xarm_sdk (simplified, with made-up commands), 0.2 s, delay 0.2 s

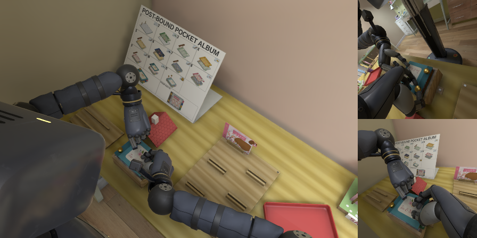R 406 103 89, 8 70 -71, 100 -9 1, 8, tips 15 35 124, 23 58 126, 6 58 125, -10 40 66, -21 39 60. L 467 176 69, 0 0 -100, 76 66 0, 9, tips 20 -30 107, 18 -63 108, 7 -45 63, -9 -42 56, -22 -42 51. Base. Camera 61 -177 896, 54 26 -80, 45 -89 2
right.set_servo_cartesian([405.7, 102.7, 89.3, 178.9, -44.9, 85.4])
right.set_gripper_position(71)
right.move_thumb(15.0, 35.1, 124.0)
right.move_index(23.4, 58.2, 125.7)
right.move_middle(6.5, 58.1, 125.3)
right.move_ring(-9.8, 40.4, 66.4)
right.move_little(-21.3, 39.4, 59.9)
left.set_servo_cartesian([467.4, 176.4, 69.1, 179.7, 0.0, 130.9])
left.set_gripper_position(79)
left.move_thumb(19.7, -29.9, 106.8)
left.move_index(18.0, -62.6, 108.3)
left.move_middle(6.7, -44.9, 63.5)
left.move_ring(-9.2, -42.1, 56.1)
left.move_little(-21.7, -41.6, 51.1)
base.move(0.0, 0.0, 0.0)

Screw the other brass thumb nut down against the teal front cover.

right.set_servo_cartesian([405.2, 101.9, 84.9, 179.7, -44.7, 84.6])
right.set_gripper_position(77)
right.move_thumb(15.0, 35.0, 124.0)
right.move_index(23.3, 58.1, 125.0)
right.move_middle(5.4, 59.3, 127.1)
right.move_ring(-9.8, 40.4, 66.7)
right.move_little(-20.8, 39.4, 59.7)
left.set_servo_cartesian([468.2, 178.4, 68.4, 179.6, -0.2, 173.2])
left.set_gripper_position(104)
left.move_thumb(18.2, -28.6, 106.5)
left.move_index(16.9, -65.5, 108.4)
left.move_middle(6.7, -44.3, 69.1)
left.move_ring(-9.7, -40.0, 60.8)
left.move_little(-21.7, -40.0, 54.1)
